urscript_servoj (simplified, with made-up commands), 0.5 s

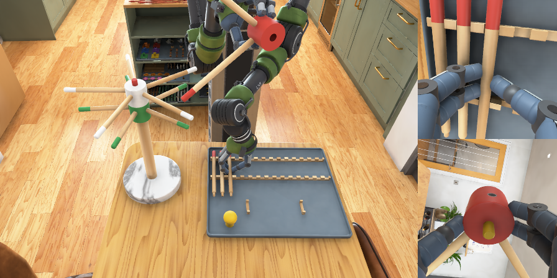R joints -9 22 140 -7 -107 -20, 623 -137 1487, 96 26 6, -14 28 95, 42, tips 0 -30 145, 12 29 146, -12 30 146. L joints -41 36 48 -23 -99 -58, 532 -149 975, -3 -23 -97, 14 96 -23, 5, tips 0 10 144, 12 -12 146, -12 -12 146. Torso joints 816. Base. Camera 1198 -315 1762, -71 10 -69, 14 99 0
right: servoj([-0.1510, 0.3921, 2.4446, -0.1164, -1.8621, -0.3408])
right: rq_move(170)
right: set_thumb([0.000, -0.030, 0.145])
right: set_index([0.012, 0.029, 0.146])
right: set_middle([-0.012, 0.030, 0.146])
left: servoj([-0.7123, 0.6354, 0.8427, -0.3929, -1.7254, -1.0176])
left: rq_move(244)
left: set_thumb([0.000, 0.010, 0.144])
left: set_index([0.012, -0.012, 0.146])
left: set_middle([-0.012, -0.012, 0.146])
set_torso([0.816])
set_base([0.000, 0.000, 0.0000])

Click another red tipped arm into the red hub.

right: servoj([-0.1531, 0.3920, 2.4471, -0.1187, -1.8626, -0.3413])
right: rq_move(199)
right: set_thumb([0.000, 0.001, 0.133])
right: set_index([0.012, 0.005, 0.139])
right: set_middle([-0.012, 0.003, 0.137])
left: servoj([-0.5351, 0.5882, 1.2015, -0.0934, -1.8009, -1.4254])
left: rq_move(255)
left: set_thumb([0.000, -0.015, 0.129])
left: set_index([0.012, 0.012, 0.134])
left: set_middle([-0.012, 0.011, 0.134])
set_base([0.000, 0.000, 0.0001])
